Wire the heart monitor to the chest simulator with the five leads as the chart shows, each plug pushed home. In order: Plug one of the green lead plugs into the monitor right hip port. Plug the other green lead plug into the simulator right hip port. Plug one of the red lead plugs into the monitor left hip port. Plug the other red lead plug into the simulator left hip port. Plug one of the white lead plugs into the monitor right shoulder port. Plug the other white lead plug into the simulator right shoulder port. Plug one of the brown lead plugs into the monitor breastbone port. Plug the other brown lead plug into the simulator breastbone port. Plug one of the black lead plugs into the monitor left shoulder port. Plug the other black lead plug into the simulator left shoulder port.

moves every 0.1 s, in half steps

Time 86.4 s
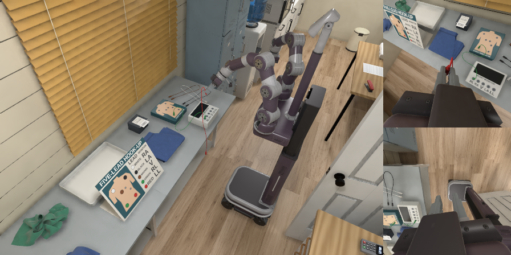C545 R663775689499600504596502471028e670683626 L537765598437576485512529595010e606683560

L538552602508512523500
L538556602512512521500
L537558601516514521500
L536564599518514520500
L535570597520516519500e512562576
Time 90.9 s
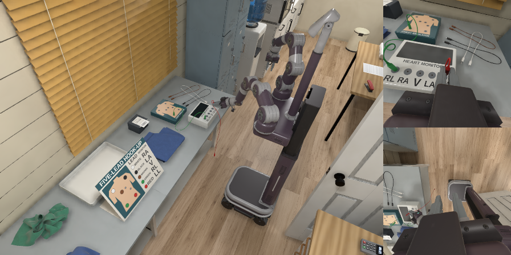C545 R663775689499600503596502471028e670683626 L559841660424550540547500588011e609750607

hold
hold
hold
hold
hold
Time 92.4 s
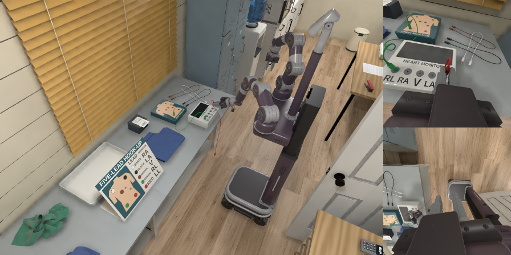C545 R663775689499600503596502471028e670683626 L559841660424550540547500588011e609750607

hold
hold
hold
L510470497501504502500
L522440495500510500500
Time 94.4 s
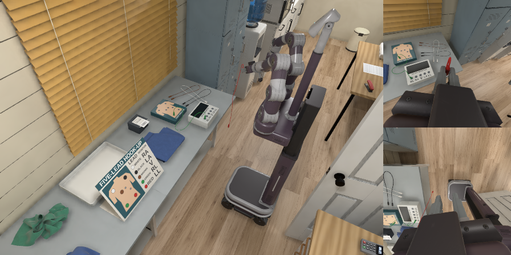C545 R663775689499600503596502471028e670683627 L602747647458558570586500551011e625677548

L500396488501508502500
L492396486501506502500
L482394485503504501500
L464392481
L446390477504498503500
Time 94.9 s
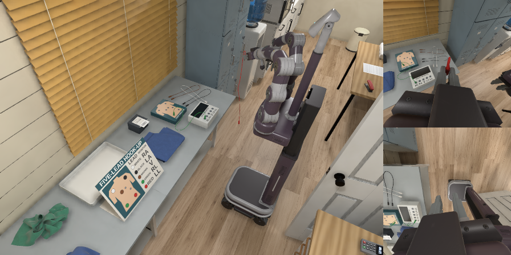C545 R663775688499600503596502471028e670683627 L599720643462557573589500546011e625674533

L428394469504492503500
L411398462505488504500
L395408455505484504500
L385418449506480506500
L380430440506476506500
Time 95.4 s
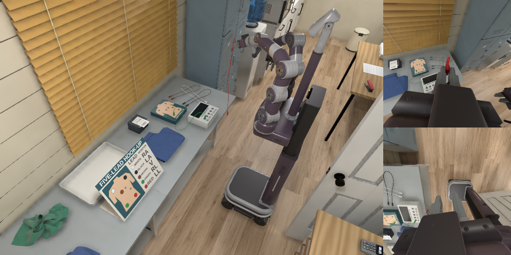C545 R663775688499600503596502471028e670683627 L576695633454553571584500554011e627674529

L377440431505472504500
L377452422505470504500
L377460413503468505500
L382472403503466505500
L387480395502464504500
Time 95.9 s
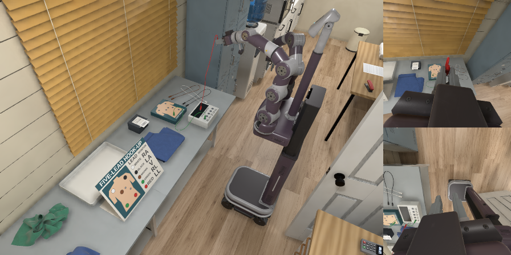C545 R663775688499600503596502471028e670683627 L545683613437549560568499573011e627674532

L394488387499464503500
L403496382498464501500
L413504375498462501500
L420514368498462501500
L427522364497462499500
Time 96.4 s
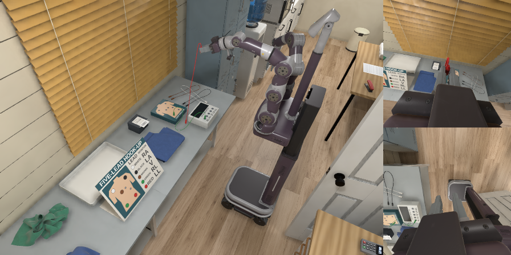C545 R663775688499600503596502471028e670683627 L520683583421549538543499590011e625674534

L435528362498462496500
L443536363497462495500
L450544361496464493500
L459552360497464490500
L468558363499464489500
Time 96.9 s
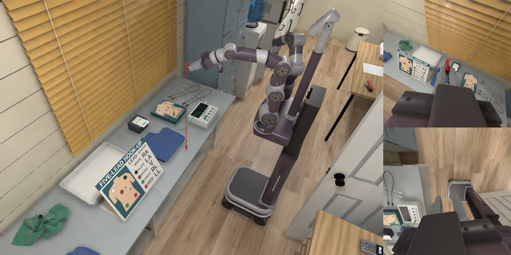C545 R663775688499600503596502471028e670683627 L506692548416553512514499599011e621674535

L475560372499466489500
L483558386499470489500
L491552409497476490500
L496544427498482492500
L499534448499486494500
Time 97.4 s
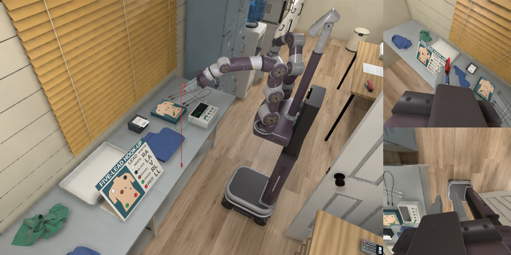C545 R663775688499600503596502471028e670683627 L501706522421560493491499600010e615675533

L500522468500490496500
L502510483
hold
L502500499
hold
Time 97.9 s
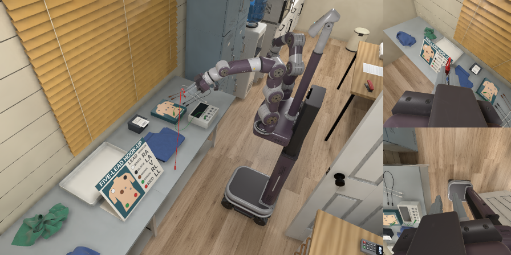C545 R663775688499600503596502471028e670683627 L501709517422562490487499599010e613675532

hold
hold
hold
L501500502
hold
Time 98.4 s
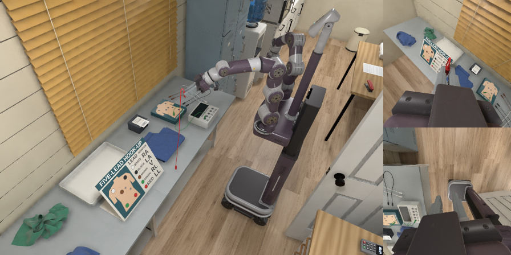C545 R663775688499600503596502471028e670683627 L501709518422562490487500599010e613675532

hold
hold
hold
hold
hold
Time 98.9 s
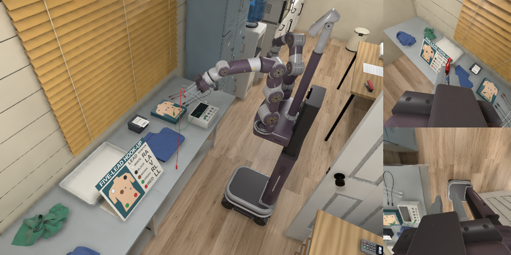C545 R663775688499600503596502471028e670683627 L501709518422562490487500599010e613675532

hold
hold
hold
hold
hold
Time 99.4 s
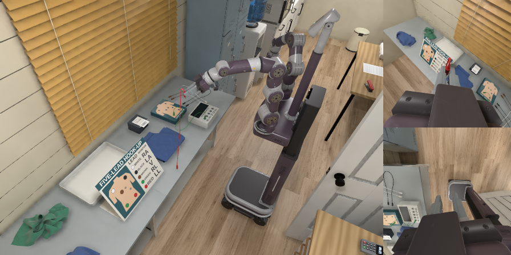C545 R663775688499600503596502471028e670683627 L501709518422562490487499599010e613675532

hold
hold
hold
hold
hold
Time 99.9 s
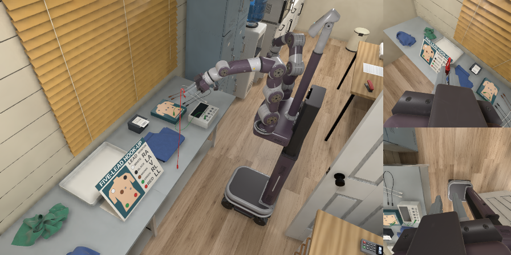C545 R663775688499600503596502471028e670683627 L501709518422562490487499599010e613675532

hold
hold
hold
hold
hold
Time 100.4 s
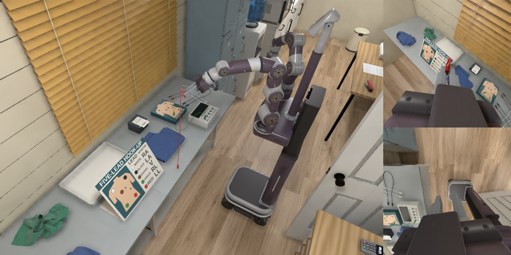C545 R663775688499600503596502471028e670683627 L501709518422562490487499599010e613675532

hold
hold
hold
hold
hold
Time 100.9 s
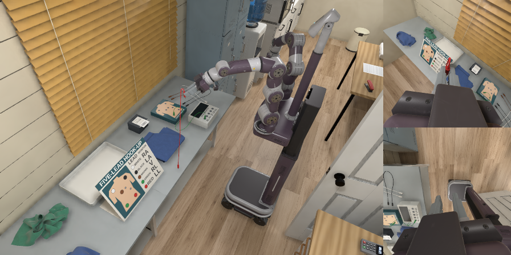C545 R663775688499600503596502471028e670683627 L501709518422562490487499599010e613675532

hold
hold
hold
hold
hold
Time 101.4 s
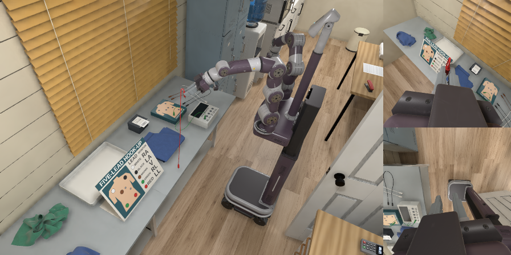C545 R663775688499600503596502471028e670683627 L501709518422562490487499599010e613675532

hold
hold
hold
L492526507502500495500
L484558516501502490500
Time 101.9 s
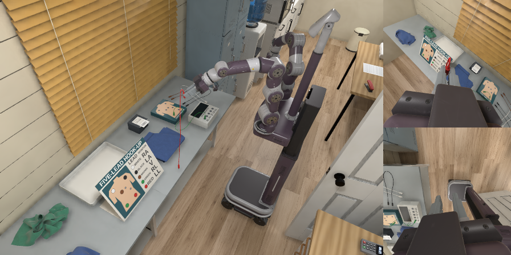C545 R663775688499600503596502471028e670683627 L500713519424564490487499599010e612675532

L480584534501504490500
L485598552501506493500
L501598572500510500500
L518588586501514506500
L529568582500514509500
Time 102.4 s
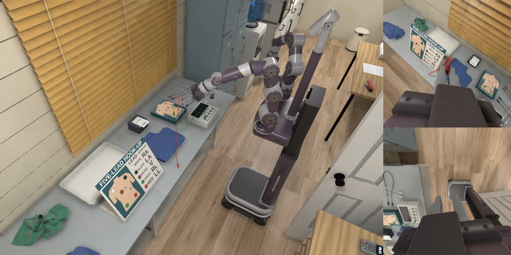C545 R663775688499600504596502471028e670683627 L499737535424565496494500600011e607677534

L531550572500514509500
L528538562501512506500
L525532557501510506500
L525532554501510506500
L528532555500512504500e516524505
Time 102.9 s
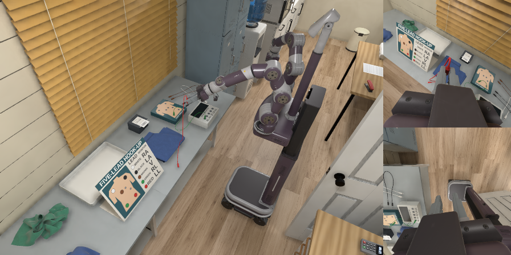C545 R663775688499600503596502471028e670683627 L505746550419559503503500600011e612682536

L529528553501510502500e510510506
L527528554501510502500e504504507
L530532563501512502500e500502509
L538536577501514502500e498502513
L548542595501516502500e496506518
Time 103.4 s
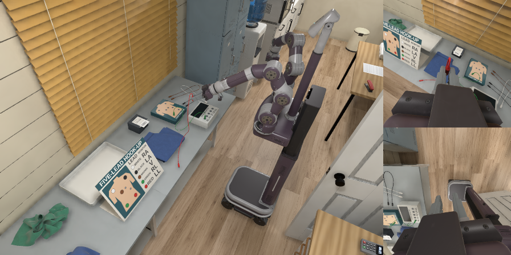C545 R663775688499600504596502471028e670683626 L514755568419557511514500599011e613683539

L554548610502520504500e488508525
L559552618502522504500e484512534
L559552620502522504500
L559554620501522502500
L559556620503522501500
